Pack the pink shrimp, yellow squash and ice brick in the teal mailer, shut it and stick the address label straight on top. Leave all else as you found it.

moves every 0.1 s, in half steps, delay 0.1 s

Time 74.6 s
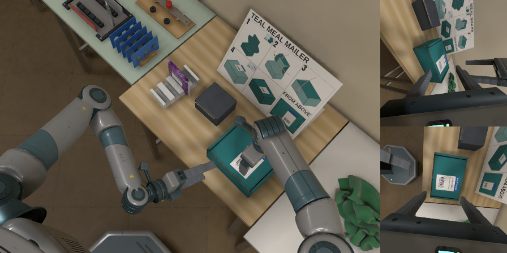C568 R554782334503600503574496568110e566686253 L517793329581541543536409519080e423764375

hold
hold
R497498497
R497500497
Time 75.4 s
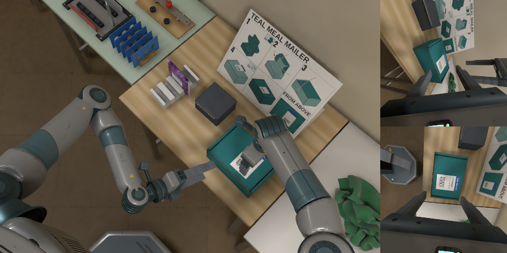C568 R554782334503600502574496568110e566686253 L517793329581541543536409519080e423764375

hold
hold
hold
hold
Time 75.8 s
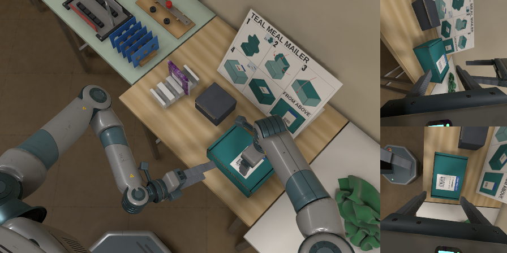C568 R554782334503600502574496568110e566686253 L517793329581541543536409519080e423764375

hold
hold
hold
hold
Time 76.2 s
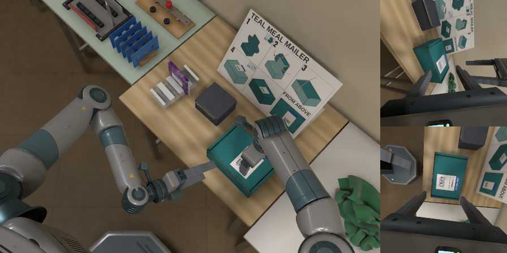C568 R554782334503600502574496568110e566686253 L517793329581541543536409519080e423764375

hold
hold
hold
hold
